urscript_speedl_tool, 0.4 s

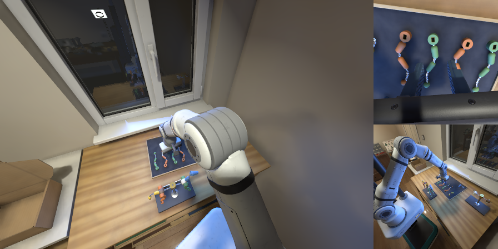R -87 668 381, 0 100 1, -86 1 -52, 36. Base. Head 52 47. Camera 1547, 0 73 68, 100 0 0

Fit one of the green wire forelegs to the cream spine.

speedl(in_tool([0.002, 0.000, 0.007, 0.00, 0.00, 0.00]), a=5)
rq_move(172)
set_base([0.000, 0.000, 0.000])
set_head([0.00, 0.00])
